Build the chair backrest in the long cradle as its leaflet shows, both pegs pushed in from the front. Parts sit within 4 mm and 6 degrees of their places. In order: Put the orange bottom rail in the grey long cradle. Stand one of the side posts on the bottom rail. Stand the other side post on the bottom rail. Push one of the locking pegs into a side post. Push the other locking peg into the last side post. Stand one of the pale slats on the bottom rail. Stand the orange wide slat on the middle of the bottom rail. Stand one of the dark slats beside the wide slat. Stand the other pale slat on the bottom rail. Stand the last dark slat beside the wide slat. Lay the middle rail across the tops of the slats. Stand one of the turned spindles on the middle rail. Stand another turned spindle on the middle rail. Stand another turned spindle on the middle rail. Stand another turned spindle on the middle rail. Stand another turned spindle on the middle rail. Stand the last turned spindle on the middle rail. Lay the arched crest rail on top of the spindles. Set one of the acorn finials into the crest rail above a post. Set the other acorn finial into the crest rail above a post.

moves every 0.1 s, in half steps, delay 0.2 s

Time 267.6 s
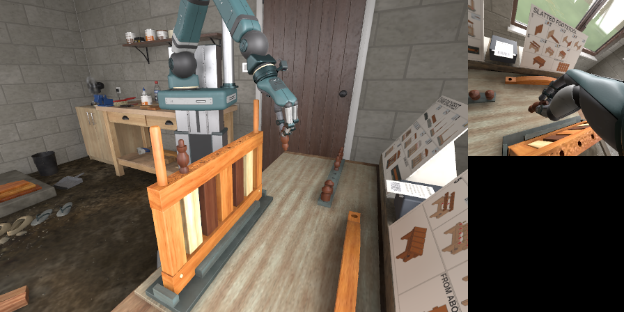C520 R529533396512598514532510406010t515534624i522558625m504558625e473421470

R389460411491508509500
R388462413489506509500
R390464413489504511500
R398470418489504511500
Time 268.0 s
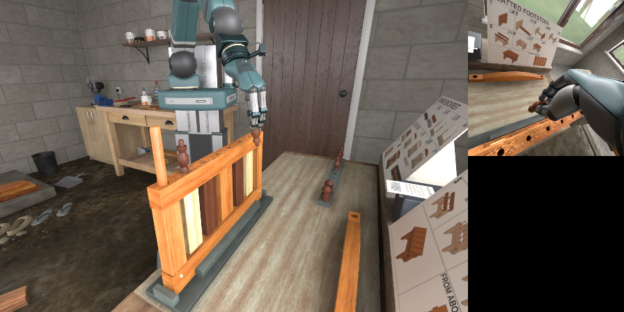C520 R507524377508599508524506403010t515534624i522558625m504558625e464420467

R409480428491502509500
R436504451493502507500
R463526475
R483522490498500502500t501510497i499494498m500495498
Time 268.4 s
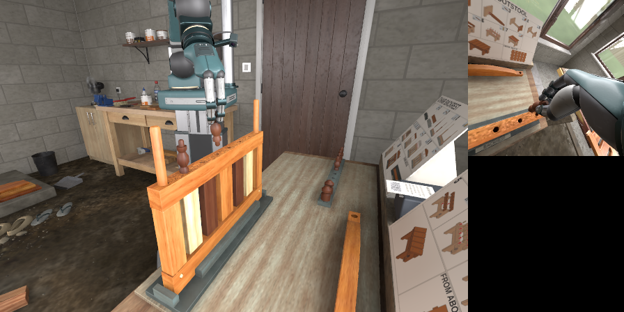C520 R487518361501600501521501402010t515534624i522558625m504558625e459423462

Rt501508498i499495499
R498500500
Rm500496498
R500502500t500509497
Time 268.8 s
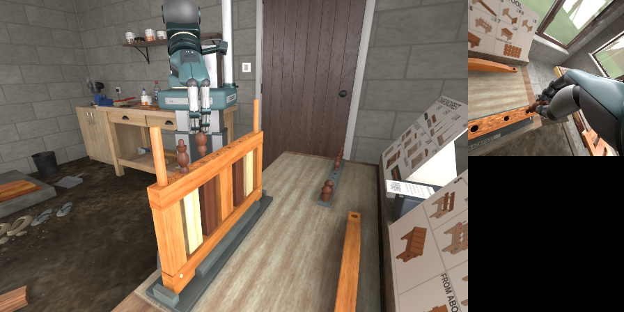C520 R484522359500600500521500402010t516533624i521559625m504558625e459424460

R500510502498498502500
R499518504496496501500
R500520502
R500520500
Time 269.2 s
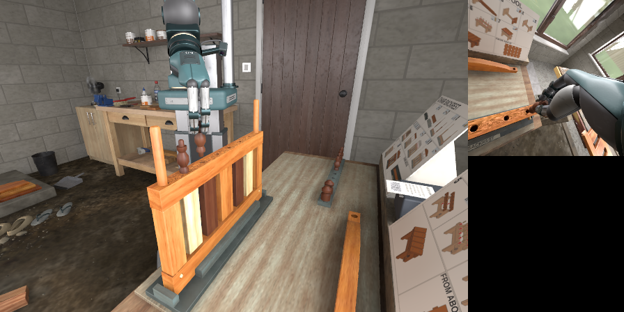C520 R484523359500600499522499402010t516533624i521559626m503558625e459424460

hold
R500508502
Rt500510497i499493497
Rt500512497i499492497m501495499
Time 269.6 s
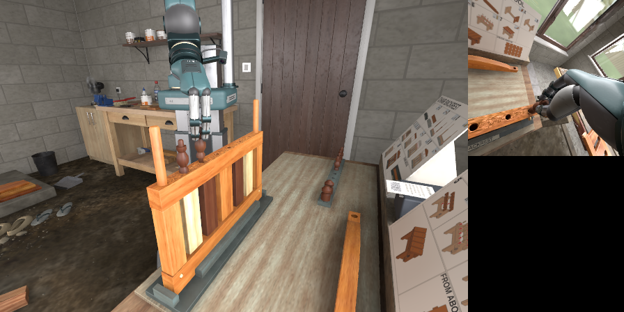C520 R484526359499600497523498403010t516533624i521559626m503558625e459425459

hold
hold
R500496500t500512496m501495498
R500486500
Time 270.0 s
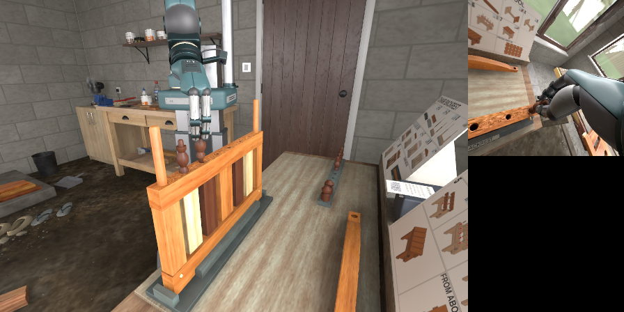C520 R484526359499600497523498403010t516534624i521558625m504558626e459425459

R500488500
Rt499508498i500495498m500496498
hold
hold
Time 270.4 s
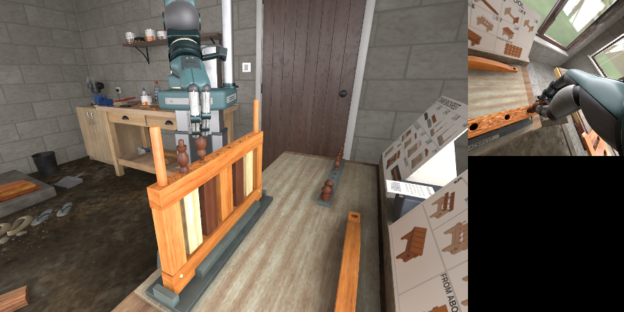C520 R484524359499600498523498403010t516533624i521558625m504558626e459424460

R500500500498498502500t500509497
R498504500496496501500
R498512500496498501500
R500516500
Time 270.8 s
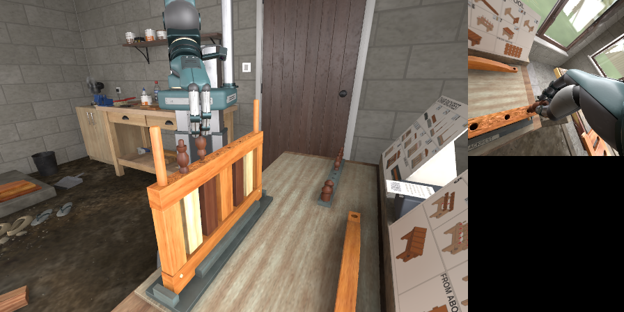C520 R484524359499600497524497403010t515533624i521558625m504558626e459424460

R500512502
hold
hold
R500500500
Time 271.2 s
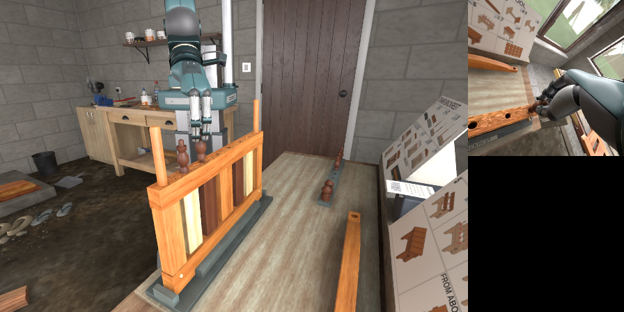C520 R484527359499600495524496403010t515533624i521558625m504558626e459425459

R500502498
R500508498502498500500
R502514498502498502500t500507498i499497499
R502512500t500502500i500499500m500499500
R500504500t500499500i500501500m500501500
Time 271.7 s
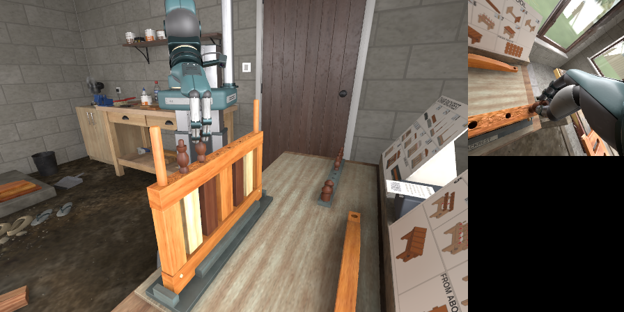C520 R484528359498600496525497403010t515533624i521558625m504558626e459426458

Rt500497500i500503500m500504500
Rt500495500i500505500m500505500
Rt500488500i500512500m500514500
Rt500492500i500510500m500511500
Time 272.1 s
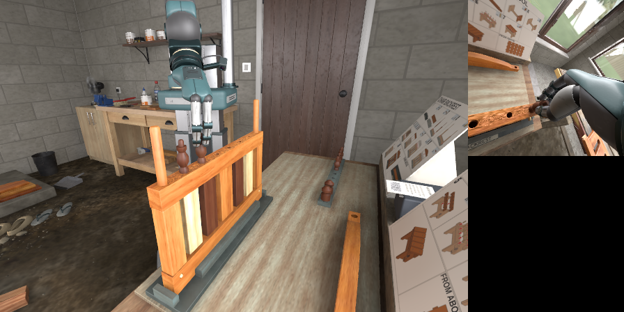C520 R484529359498600496525497403015t515531624i521560625m504560626e459426458

hold
Rm500501499
hold
hold
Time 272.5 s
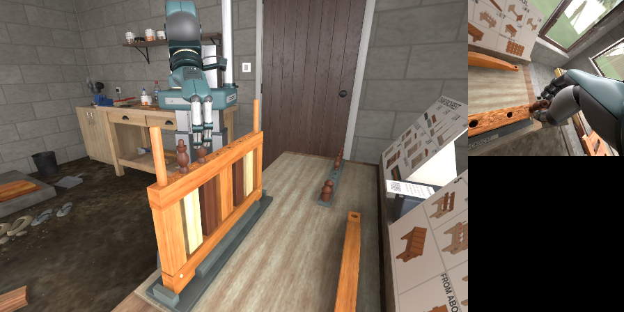C520 R484529359498600496525497403034t515522624i521571625m504571625e459426458

hold
R500470500
R505444505500498500500t500504500i500497500m500497500
R525438525500494500500i500499500m500499500
R550454549502490500500i500497500m500497500
R576492570502484500500t501504499m500499500
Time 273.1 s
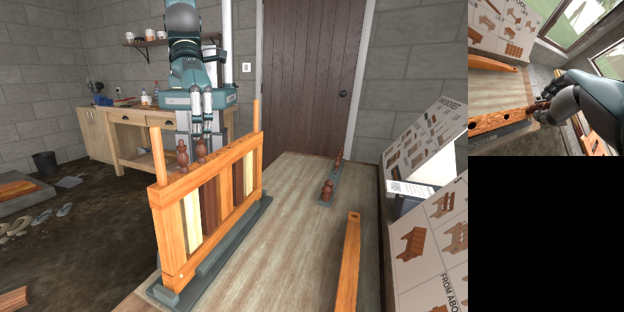C520 R485522359498600496526497403032t515523624i521570625m504570625e459422463

R594526583502480500500t500501500
R601542590500478498500t500504500i500499500
R603544592500476498500t500498500i500501500m500501500
R603544592502476500500t500503500i500498500m500499500
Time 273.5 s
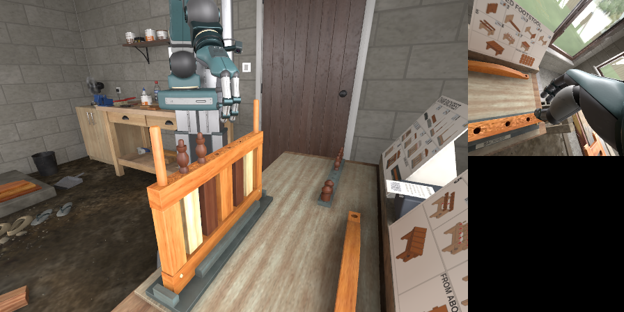C520 R502522375498600497538497407026t515527624i521568625m504568625e464418470

R605544592502476500500t500498500i500500501
R605544592502474498500m500499500
R605544594502474498500i500501500
R603544594502474498500
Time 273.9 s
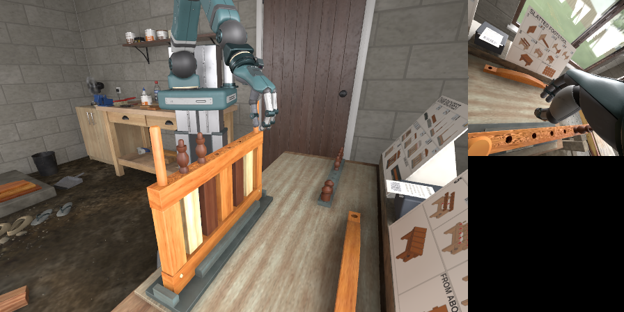C520 R522531394499600497554498416025t515528624i521567626m504568625e473419473

R605544594502474498500
R605544594502474500500
R605544594502474500500
R605544594500474498500
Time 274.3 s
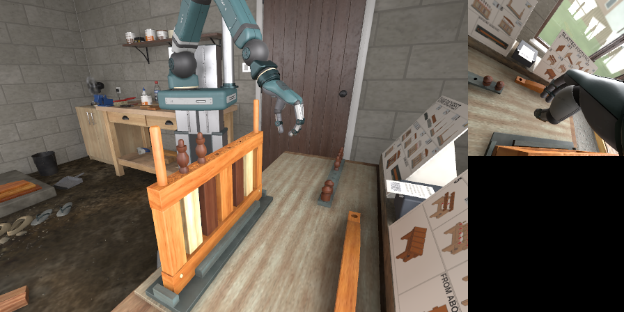C520 R543540413500600498569499428027t515526624i521568625m504568625e484422476

R605542594500474498500
R605542594502474500500
R605544594502474500500
R605544594502476498500
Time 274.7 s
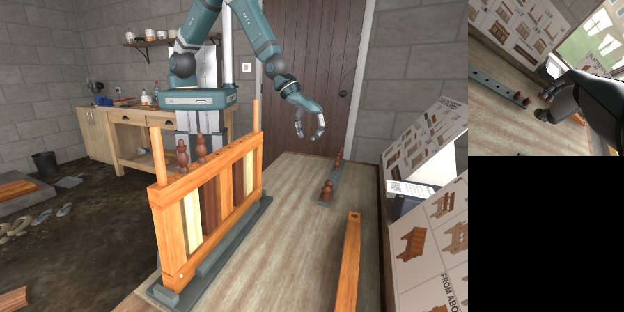C520 R565549432500600498582499442027t515526624i521568625m504568625e497429480

R605544594500476498500
R603544594500478498500
R601542594502478498500
R596542587502480500500
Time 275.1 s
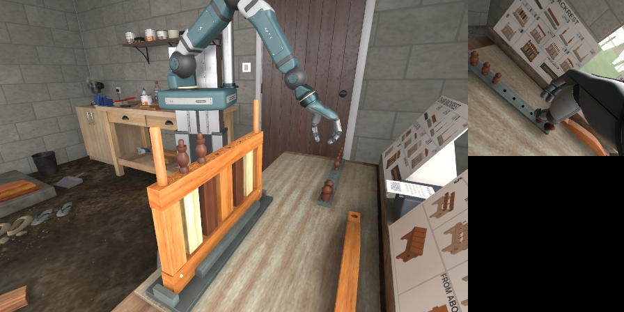C520 R586559452500600499591500458027t515526624i521568625m504568625e510439486

R583544575500484500500
R556544552500490498500
R531542528500496498500
R513526512500498498500
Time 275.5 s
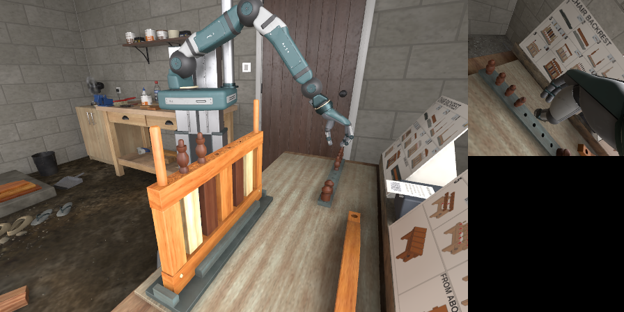C520 R604568468499600500596501471027t515526624i521568625m504568625e520451492

hold
hold
hold
R500524500
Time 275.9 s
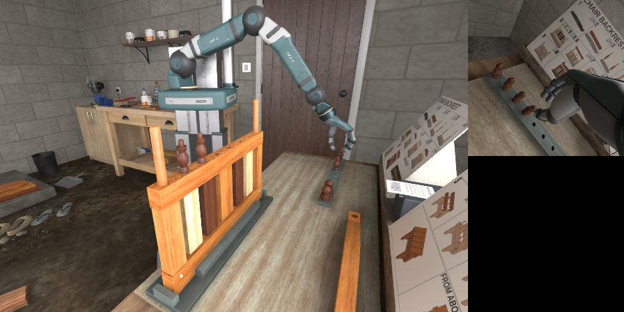C520 R607573471500600500596500472027t515526624i521568625m504568625e522455492

R500548500
R500556500
R500546500
R500526500
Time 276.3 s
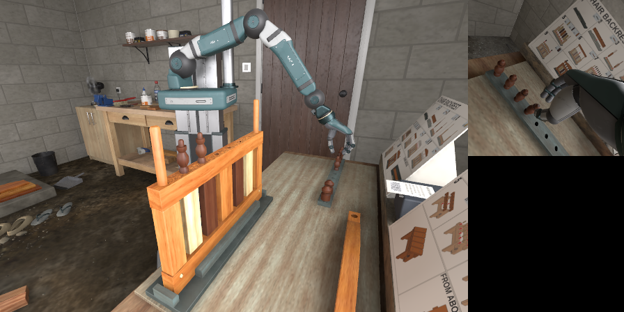C520 R607579471500600500596500472027t515526624i521568625m504568625e524460491

hold
hold
Rt500504500i500495500m500496500
hold
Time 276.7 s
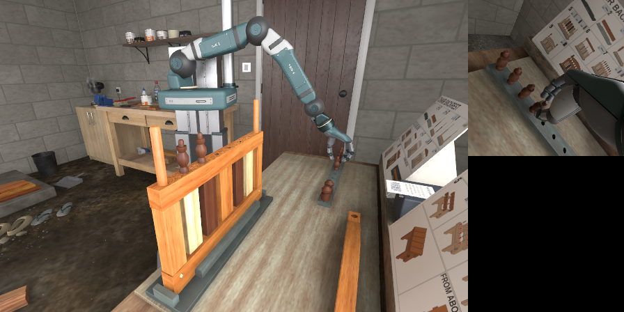C520 R607584471500600500596500472027t515526624i521568625m504568625e525463491

Rm500496500
Rt500503500i500495500m500496500
Rt500503500i500495500m500496500
Rt500503500i500495500m500496500
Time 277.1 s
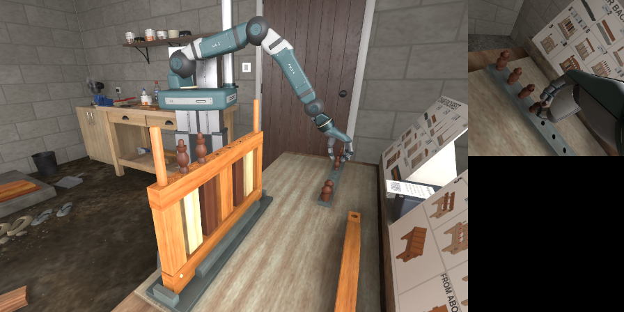C520 R607584471500600500596500472018t515530624i521563625m504563625e525463491

Rt500503500i500495500m500496500
Rt500499500i500495500m500496500
Rt500502499i500498499m501500500
Rt501508498i499496498m500499499
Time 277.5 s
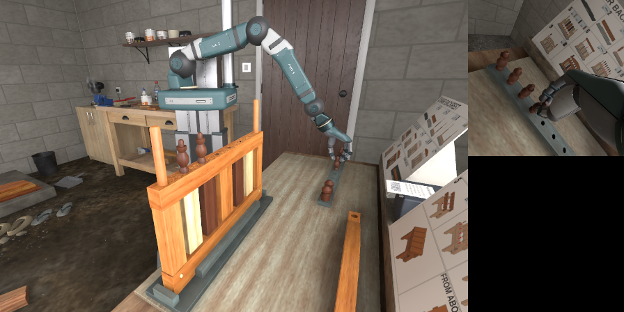C520 R607584471500600500596500472012t515531624i521558626m504559625e525463491

Rt501514496i499495497m500499498
Ri499494497m500497498
Rt500508498i500495499m500497499
Ri500496499m500496499
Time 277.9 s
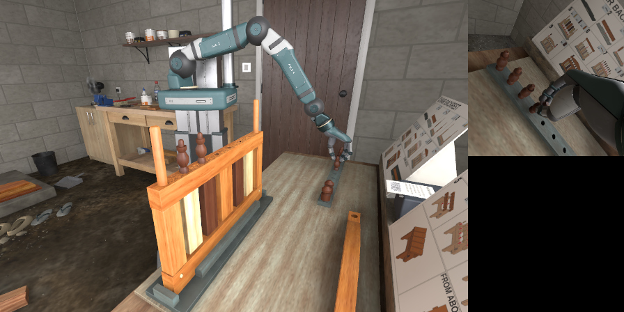C520 R607584471500600500596500472009t516534624i521557625m504560625e525463491

hold
hold
R496470497500502500500
R489442491500504500500
R457430462500510498500
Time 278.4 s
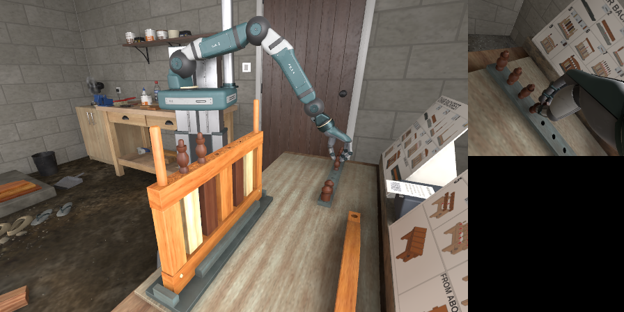C520 R607584471500600500596500472010t516534624i521556625m504560625e524461491

R424436432499516496500
R408440415499520494500
R404444413499522494500t500509497i500495498m501495498
R403444411497522496500t500510497
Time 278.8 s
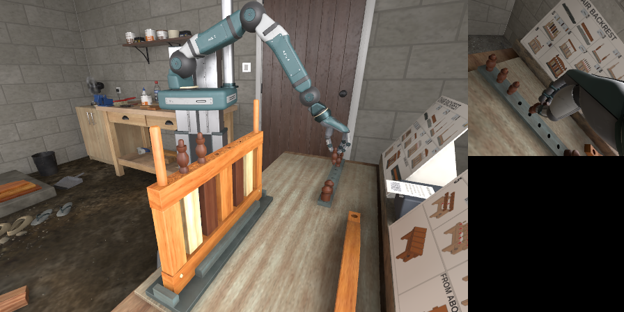C520 R596570461503600499593497464010t516534624i521556625m504560625e515446486

R403444409497524496500t500511497i499494498
R401444408497524496500i499495498
R401444408497526496500m500494498
R401444406497526496500
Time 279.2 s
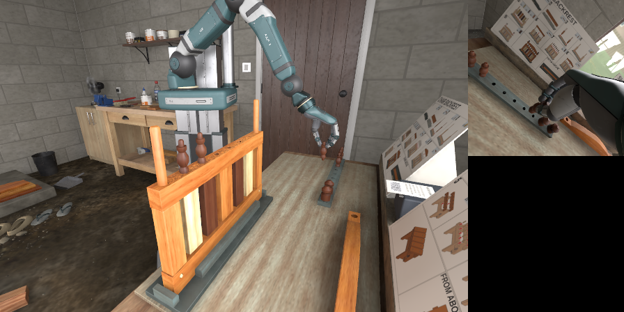C520 R577558443507600497585492448009t515534624i521556625m504560625e502433480

R401444406497526496500
R401444406497526496500
R401444408497528496500
R399444408496528497500
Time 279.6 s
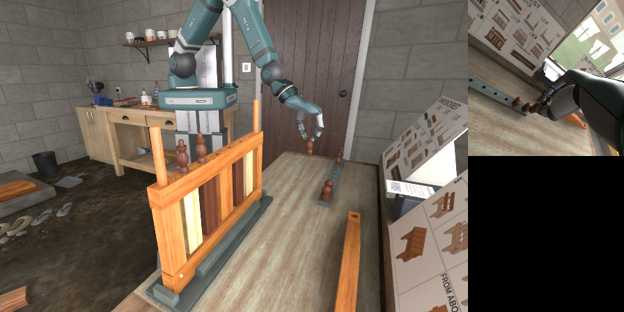C520 R557546424510599493574488434009t515534624i521556624m504560625e488424477

R397446408496526499500
R397448408498526500500
R395450410502528502500
R393452411505528505500
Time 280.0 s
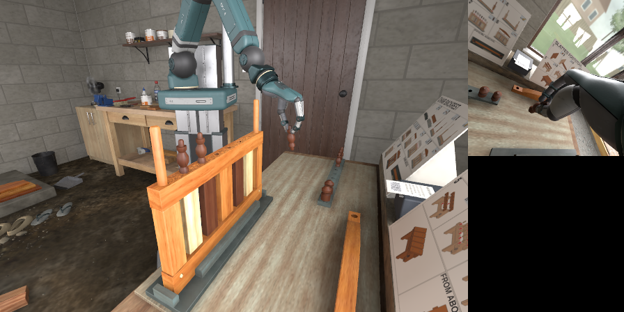C520 R536534405511599489559484421009t515534624i521556624m504560625e475418476

R391454411507526507500
R386456413509526507500
R386458415511526508500
R392466419511524506500
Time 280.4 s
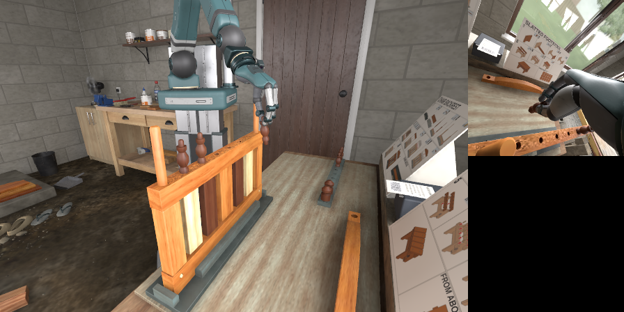C520 R515525388506599491543490410009t515534624i521556624m504560625e466416475

R402478429509520505500
R432502451507514505500
R461524473
R481522487t500508497i500497499m501494497
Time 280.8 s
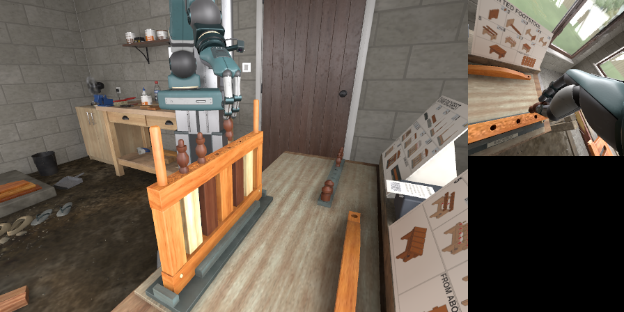C520 R494519373501600499528499404009t515534624i521556624m504560625e460418469

Rt500506498i500498500m501495497
R498500500
Rt500507498
R500502500m500495498
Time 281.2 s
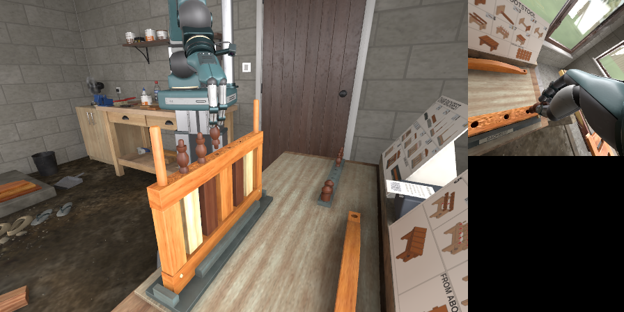C520 R491522371500600500527500404010t515533624i521556625m504560625e460419467

R502510500498498502500
R504518503496496501500
R504520503t500508498
R502520500
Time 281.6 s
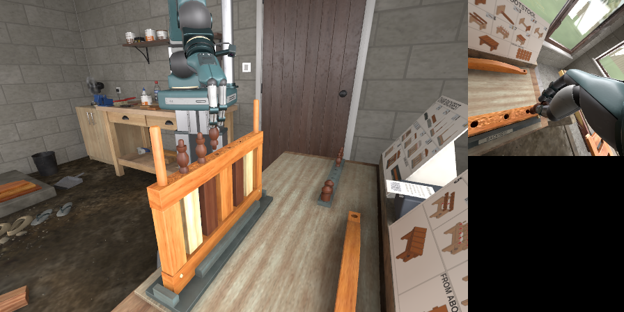C520 R491523371500600499528499404010t515534624i521556625m504560625e460420467

hold
R500508502t500508498i499497499
Ri499496498m500495498
Rt499507498i500495498m500493498
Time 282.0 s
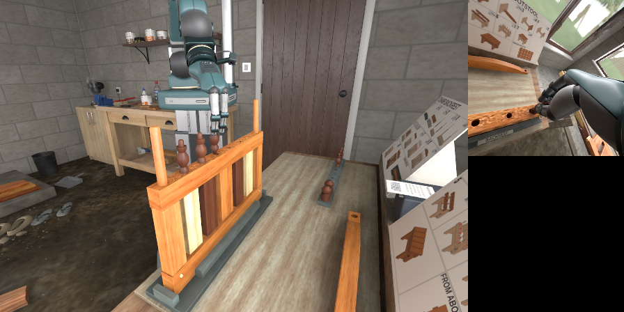C520 R491527371499600498529498404005t516537623i521554625m504559624e461421465

hold
hold
R500488500t499508498i500498500m501493497
R500480500
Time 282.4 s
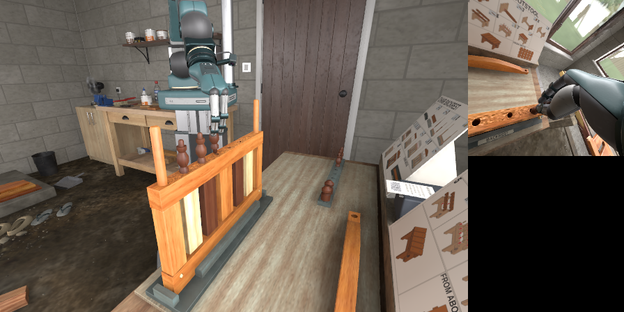C520 R492527371500600498529498404002t516537623i521550623m504558625e461421465

R500484500t499509497i499498499
Ri499497499m501492497
hold
Rt498507498i500499500m500492497
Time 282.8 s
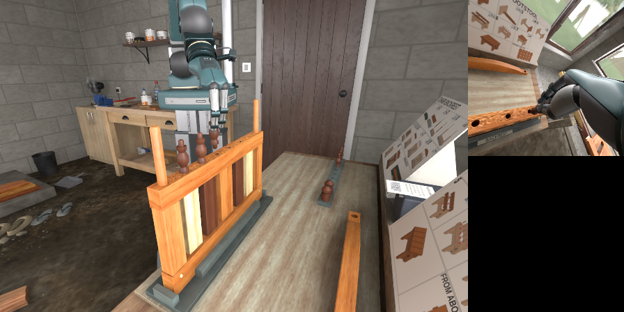C520 R492524371500600498529498404002t516537624i521549623m504558625e460420467

R500500502500498502500t498506498m500493497
R502502502496494503500t498504499i501501500m500494497
R504506503491490505500t498503499i500502501m500495498
R503508504489490505500
